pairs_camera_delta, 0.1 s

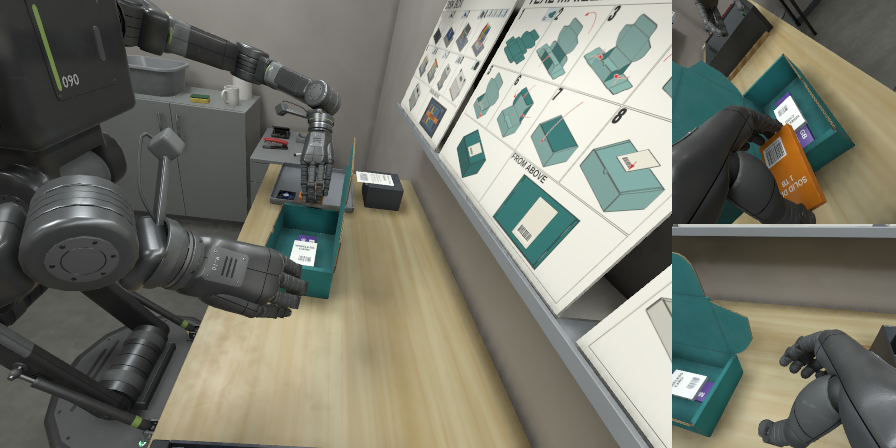R -100 72 436, -4 32 95, 99 17 -1, 65, tips 15 7 124, 21 87 125, 4 87 125, -13 87 122, -27 89 109. L -64 -90 794, -4 85 53, 8 -53 85, 96, tips 16 7 124, 21 -105 124, 4 -103 125, -13 -102 122, -28 -97 106. Base. Camera 1303, 13 -83 -55

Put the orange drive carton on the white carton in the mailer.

R: position x=+0 y=+0 z=+0 grip=+1 thumb thumb_x=+0 thumb_y=+0 thumb_z=+0 index index_x=+0 index_y=+0 index_z=+0 middle middle_x=+0 middle_y=+0 middle_z=+0 ring ring_x=+0 ring_y=+0 ring_z=+0 little little_x=+0 little_y=+0 little_z=+0 | L: position x=-3 y=+27 z=-40 rotation rx=-0.2 ry=+0.1 rz=-0.1 grip=-15 thumb thumb_x=-1 thumb_y=-19 thumb_z=+2 index index_x=+0 index_y=+10 index_z=+3 middle middle_x=+0 middle_y=+7 middle_z=+0 ring ring_x=+0 ring_y=+3 ring_z=+1 little little_x=+0 little_y=-2 little_z=-1 | base forward=+0 left=+0 turn_left=+0.0
